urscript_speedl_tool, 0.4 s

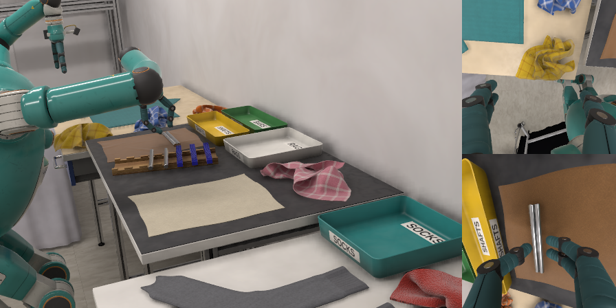R -250 443 1755, 30 95 10, -90 32 -30, 22, tips 0 -20 145, 12 19 146, -12 19 146. L -626 268 2042, 0 100 0, 36 0 -93, 126, tips 0 75 145, 12 -74 147, -12 -74 147. Base. Camera 498, -2 30 95, 100 8 0

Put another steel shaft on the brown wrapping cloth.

speedl(in_tool([0.205, 0.048, -0.043, -0.33, 0.05, 0.18]), a=5) # right
rq_move(211) # right
set_thumb([0.000, 0.000, 0.000]) # right
set_index([0.000, 0.000, 0.000]) # right
set_middle([0.000, 0.000, 0.000]) # right
speedl(in_tool([0.000, 0.000, 0.000, 0.00, 0.00, 0.00]), a=5) # left
rq_move(0) # left
set_thumb([0.000, 0.000, 0.000]) # left
set_index([0.000, 0.000, 0.000]) # left
set_middle([0.000, 0.000, 0.000]) # left
set_base([0.000, 0.000, 0.000])
